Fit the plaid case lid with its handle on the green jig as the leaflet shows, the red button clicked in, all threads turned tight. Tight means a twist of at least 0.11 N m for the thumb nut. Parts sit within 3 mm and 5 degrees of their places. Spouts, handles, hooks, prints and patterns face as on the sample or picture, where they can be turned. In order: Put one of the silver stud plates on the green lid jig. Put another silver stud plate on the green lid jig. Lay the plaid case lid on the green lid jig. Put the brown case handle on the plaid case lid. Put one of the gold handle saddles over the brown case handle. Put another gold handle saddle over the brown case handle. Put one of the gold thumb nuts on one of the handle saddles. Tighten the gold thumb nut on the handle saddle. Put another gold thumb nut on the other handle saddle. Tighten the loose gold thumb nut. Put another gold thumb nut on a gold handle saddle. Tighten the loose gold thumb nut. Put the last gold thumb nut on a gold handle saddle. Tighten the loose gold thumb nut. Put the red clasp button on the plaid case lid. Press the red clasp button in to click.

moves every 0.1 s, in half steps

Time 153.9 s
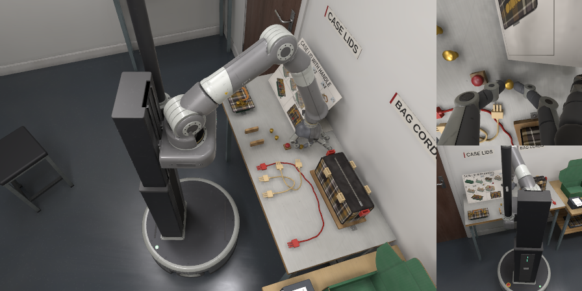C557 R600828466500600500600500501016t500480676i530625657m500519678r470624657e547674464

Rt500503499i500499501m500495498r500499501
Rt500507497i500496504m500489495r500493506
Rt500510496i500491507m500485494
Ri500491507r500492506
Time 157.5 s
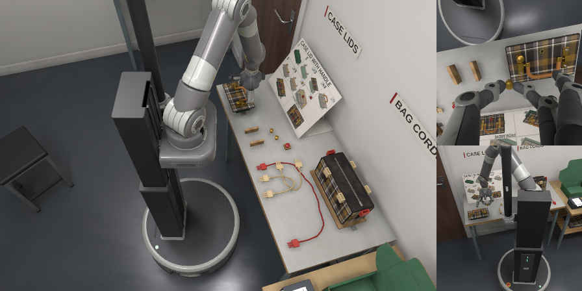C557 R537802521500600500496500600013t500481676i530595676m500517677r470597676e509648480

R436490589500434500500
R438490589502434500500
R444494591502432502500
R458502595500432502500
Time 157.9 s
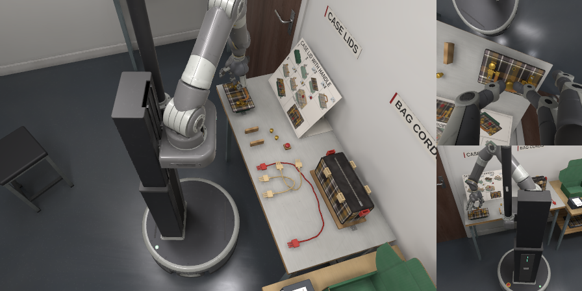C557 R521800544500600500441500580013t500481676i530595676m500517677r470597676e506651487

R488516594500438500500e509550546
R524534586502452500500
R543540565502468500500
R549534537502482500500
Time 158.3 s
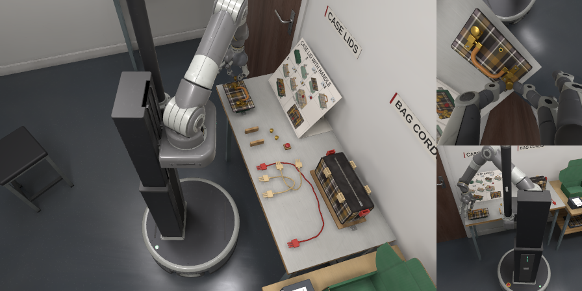C557 R523806562500600499415500552013t500481676i530595676m500517677r470597676e511665496

R536520517
hold
R502500500502500500500
hold
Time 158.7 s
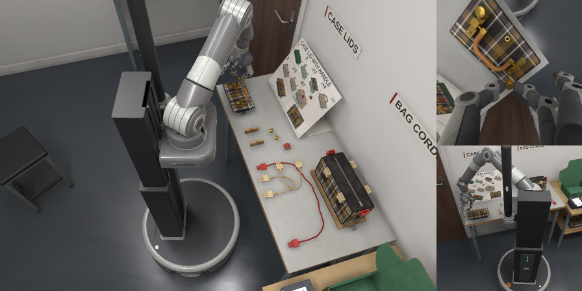C557 R528809565500600500413500549013t500481676i530595676m500517677r470597676e514669497

hold
R496516492500500498500
R492530484
R494530488
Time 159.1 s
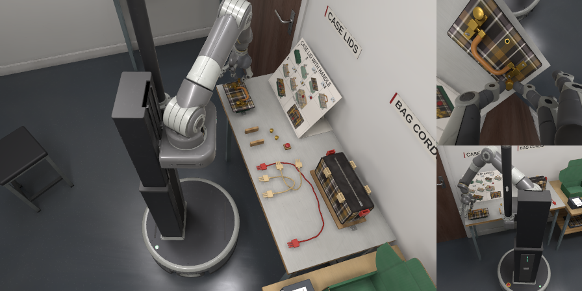C557 R527812563500600500413500549013t500481676i530595676m500517677r470597676e513670498

R500520496
R500514498
R500510498
R500506500
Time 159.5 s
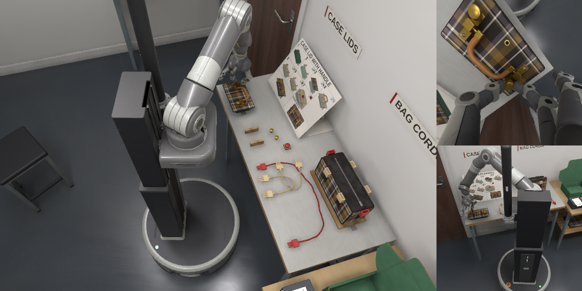C557 R527816562500600500413500549013t500481676i530595676m500517677r470597676e514672499

hold
hold
R500500500500544500500
R500500500500590500500
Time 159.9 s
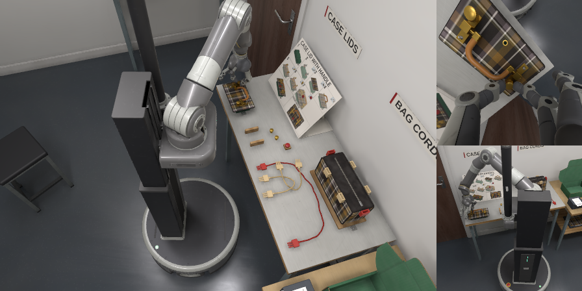C557 R527816562500600500421500561013t500481676i530595676m500517677r470597676e513672500

R498500500500604500500
R500500500500604500500
R500500500500604500500
R500500500500606500500
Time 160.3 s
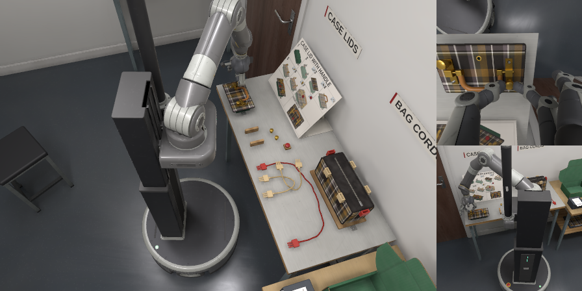C557 R527816563500600500489500599013t500481676i530595676m500517677r470597676e505671503

R500500500500604500500e456500519
R500500500500596500500
R500500500500560500500
hold
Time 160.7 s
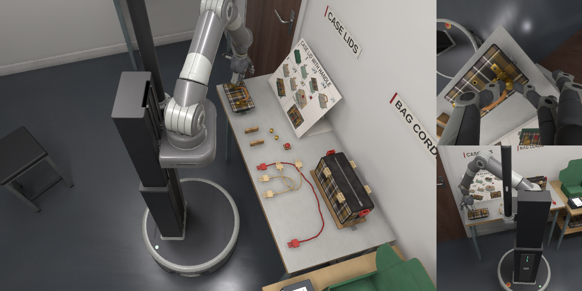C557 R527816563500600500553500585013t500481676i530595676m500517677r470597676e497671507

hold
hold
R500498500t500505498m500493498
R500496500t500499500m500499500
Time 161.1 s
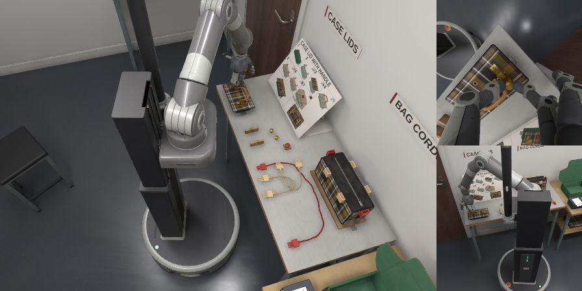C557 R527816563500600500553500585014t500480676i530595676m500518678r470597676e497671507

R500494500t500498500m500501500
R500492500500494500500t500498500m500502500
R500494498500456500500
R500498498500416500500t500499500i500504498r500503498
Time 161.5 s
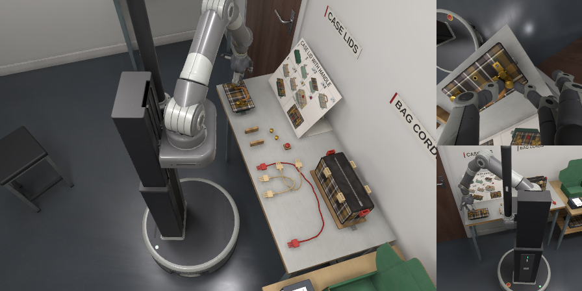C557 R527815562500600500532500595018t500478676i530595676m500519678r470597676e499670506

R500500500500398500500t500499500i500516491m500501500r500515491
R500500500500396500500t500499500i500520489m500501500r500520487
R498500500500396500500i500519488
R500500498500398500500i500514489m500501500r500513490
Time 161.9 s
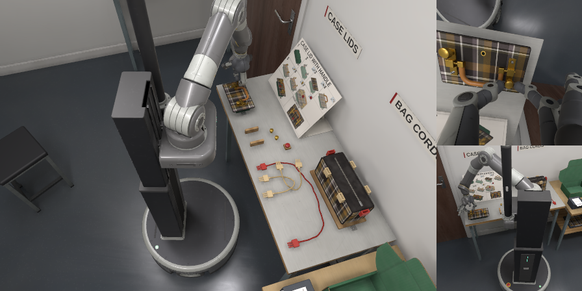C557 R527815563500600500454500589020t500477676i530616664m500520678r470616664e507670502

R500500498500398500500i500509492r500509493
R500500500500396500500i500506495r500507495
R500500500500396500500e530506485
R500500498500396500500i500502499
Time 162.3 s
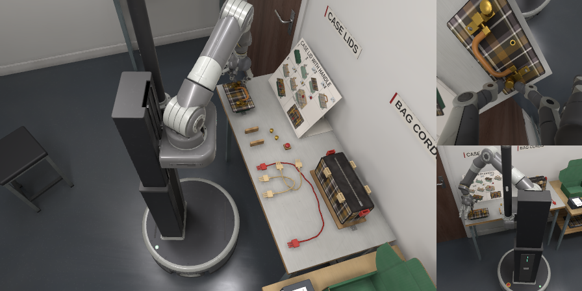C557 R527815563501600500404500528021t500477676i530624657m500521678r470625657e515671498

R498500498498398500500
R500500500500398500500
R502500500500398500500
R500500500500398500500
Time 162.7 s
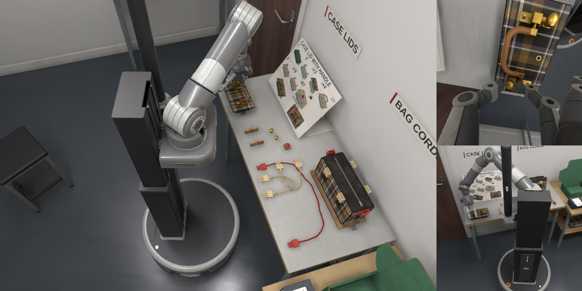C557 R527815562501600500409501459021t500477676i530623658m500521678r470625657e522674495

R500502500500396500500
R500504500500404500500i500502498
R500502500500442500500
hold
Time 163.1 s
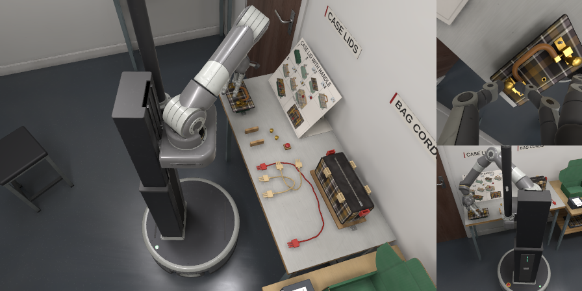C557 R527816563500600500453501412021t500477676i530623659m500521678r470624657e528677492

R498500500500498500500
hold
hold
Rt500504500i500502498m500496500
R500498500t500505500m500495500
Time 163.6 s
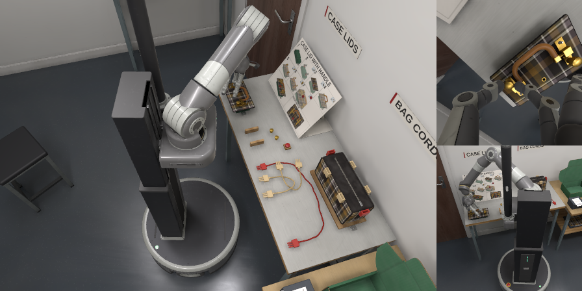C557 R527816563500600500453500412019t500478676i530623659m500520678r470624657e528677492

Rt500505500m500495500
Rt500501500m500499500
Rt500503499i500501499m500494498r500499501
Rt500506497i500497502m500490496r500494505
Ri500493506r500492506
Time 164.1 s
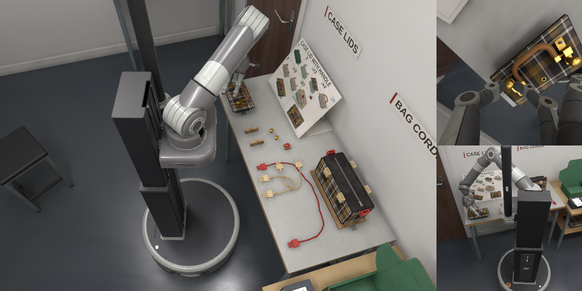C557 R527816563500600500453500412014t500480676i530620661m500518678r470623659e528677492

Rt500507498i500492506m500490497r500493506
R502498500500508500500i500494504r500492506
R502498500500544500500i500495503r500492506
R500500498500584500500i500493504m500490496r500492506
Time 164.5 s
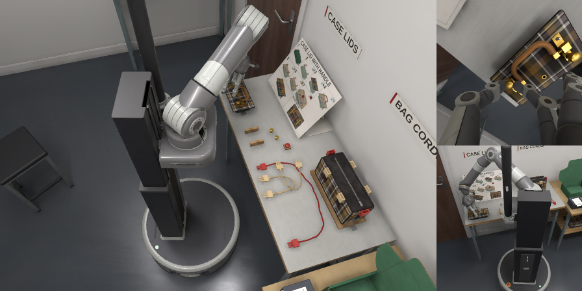C557 R527815563500600500441500419013t500481676i530610669m500518679r470612667e527676493

R500500498500602500500i500492505r500492505e468484517
R500500500500606500500i500492505
R500500500500608500500i500494503r500498501
R500500500500608500500r500496502
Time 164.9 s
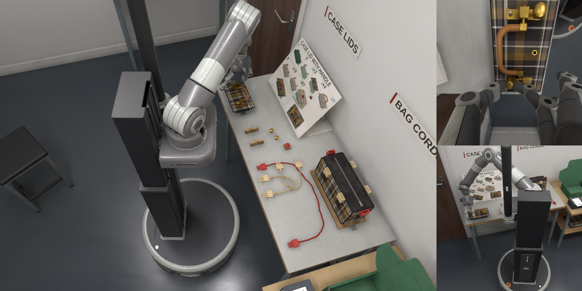C557 R527816563500600500401500488013t500481676i530601674m500518678r470605672e520673496

R500500500500608500500
R500498500500608500500i500496501r500496502
R500498500500608500500i500496502r500496502
R500500500500608500500e458494519
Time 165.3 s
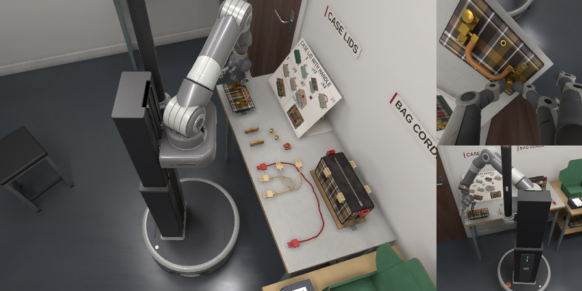C557 R527816563500600500425500566013t500481676i530597675m500517678r470601674e513671500

R500500500500606500500i500498501r500496502
R498498500500606500500
R500498500500608500500
R500500498500608500500
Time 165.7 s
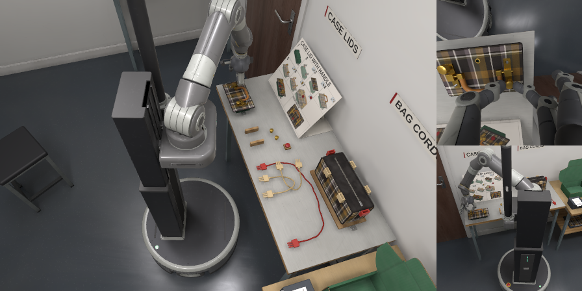C557 R527816563500600500498500600013t500481676i530595676m500517678r470597676e504671504

R500500500500608500500
R500498500500608500500
R500498500500606500500
R500500498500606500500
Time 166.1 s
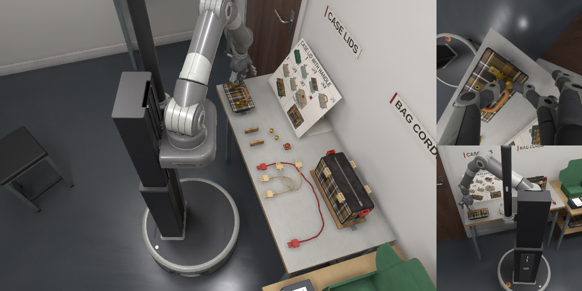C557 R527815563499600500573501568013t500481676i530595676m500517678r470597676e496671507

R500500498500608498500e450508519
R498500500500608498500
R498498500500608500500
R500498500500608500500
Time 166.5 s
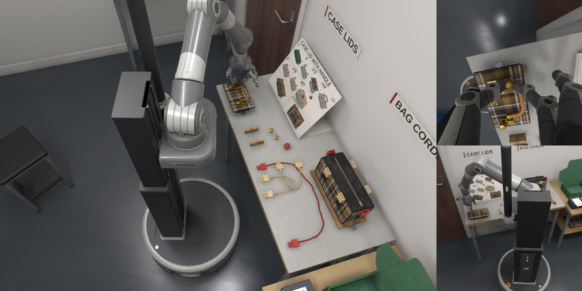C557 R527815563500600500600500491013t500481676i530595676m500517678r470597676e486673511

R500500500500606500500
R500500500500606500500
R500500500500608500500e448524517
R500502500500608498500
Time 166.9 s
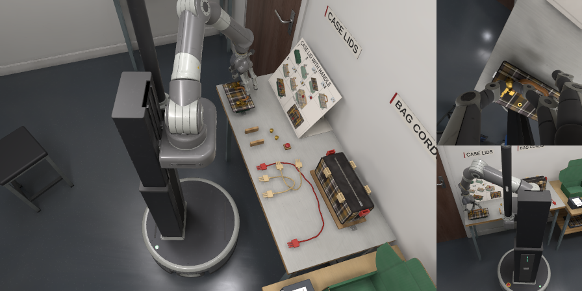C557 R527815563499600500560501420012t500482676i530595676m500516678r470597676e476677514

R500502500500608498500t500504498i500504498m500493498r500501499
R500502498500606500500i500506497r500503498
R500502498500606500500i500506497r500504497
R500502500500602500500
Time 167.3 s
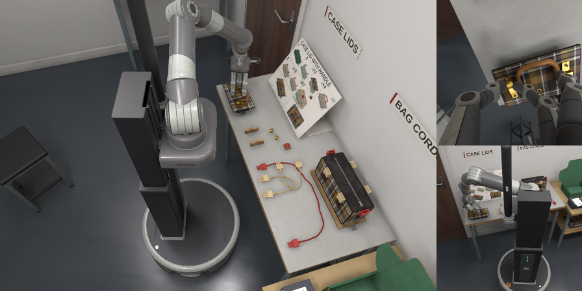C557 R527815562500600501481501402012t500482676i530600674m500517678r470599674e465683517

R500502500500566500500i500503498r500503498
R500502500500524500500
hold
hold
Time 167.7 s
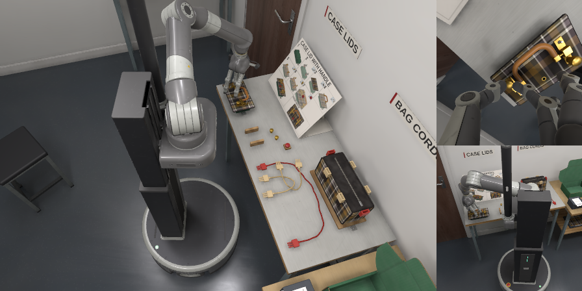C557 R527815563500600501453501412011t500482675i530602672m500517678r470602672e462686518

Rt500503499i500501500m500494498r500501500
R500500500t500501499m500498499
Rt500499500i500499500m500501500r500499500
Rt500498500m500502500
Rt500497500m500503500
Rt500497500
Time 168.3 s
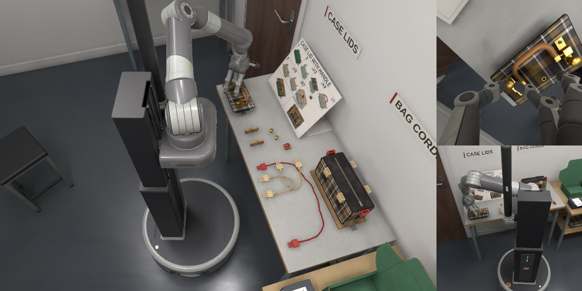C557 R527815563500600501453501412017t500480675i530602672m500520678r470601672e462686518

hold
Rt500498500i500509495r500509495
R500498498i500515491r500516491
Rt500498500
R500498500500494500500i500510493r500511492
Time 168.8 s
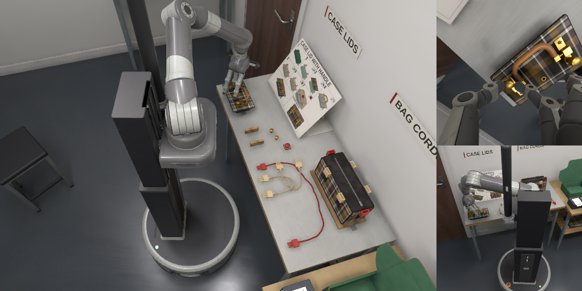C557 R527815563500600501453501412020t500478675i530614665m500521678r470615665e462686518

R500498500500458500500i500508494r500508493
R500498498500416500500i500507495r500507494
R502498498500396500500i500505496
R500498500500392500500i500503498
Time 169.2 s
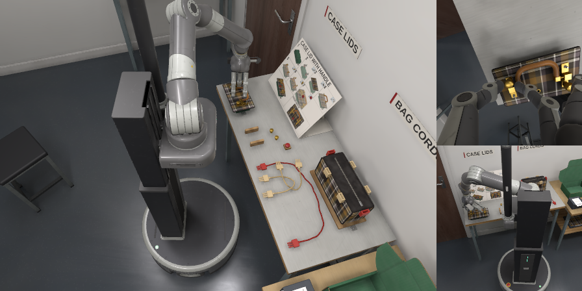C557 R527815562500600500505500400021t500477675i530623658m500521678r470624658e469681516

R500500502500392500500
R500500500500392500500
R500500498500392500500e538480487
R500498500500394500500
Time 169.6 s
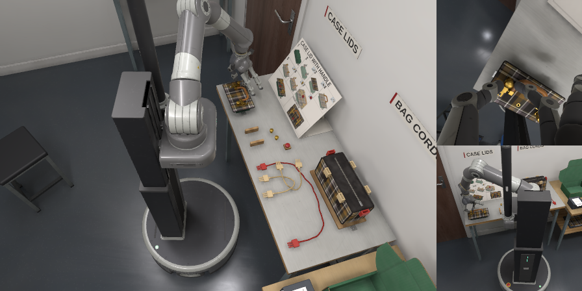C557 R527815563500600500571500430021t500477675i530625657m500521678r470624657e478675513

R500500500500394500500
R500498500500392500500
R500498498500392500500
R500500498500394500500
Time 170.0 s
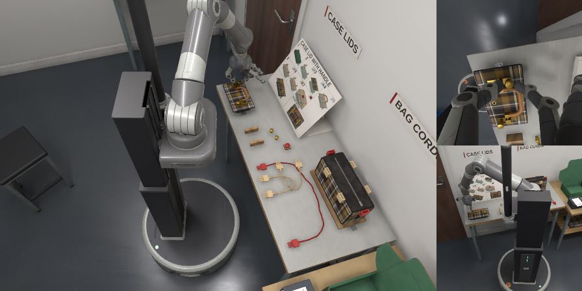C557 R527815563500600500600500506021t500477675i530625657m500521678r470624657e488672510

R500500500500394502500
R500500498498392502500
R502500498500392500500
R500500500500394500500
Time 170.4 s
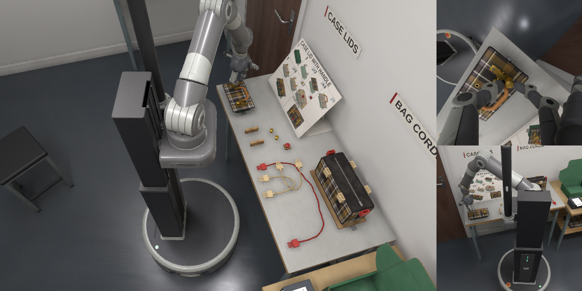C557 R527815562500600500554500584021t500477675i530625657m500521678r470624657e498670506

R500498500500394500500
R500500500500394500500e534500485
R500500498500392500500
R500500498500392500500
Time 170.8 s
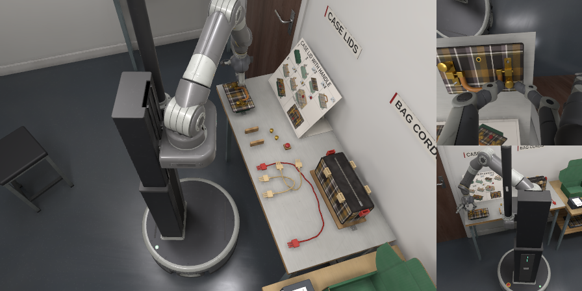C557 R527815563500600500473500596021t500477675i530625657m500521678r470624657e506670502

R500500500500394500500
R500500500498394500500
R500500500498392500500
R500500498500394500500e532508485
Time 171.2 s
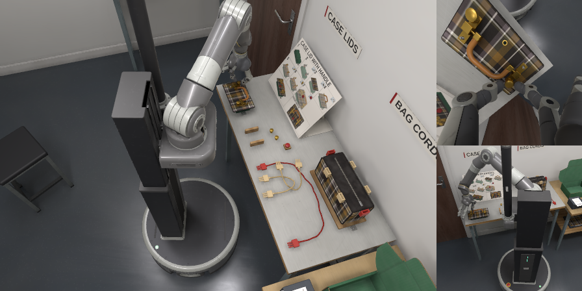C557 R527815563501600500411501545021t500477675i530625657m500521678r470624657e515672499

R500500498500394502500
R500500500500392502500
R502502500500392500500
R500504500500398500500
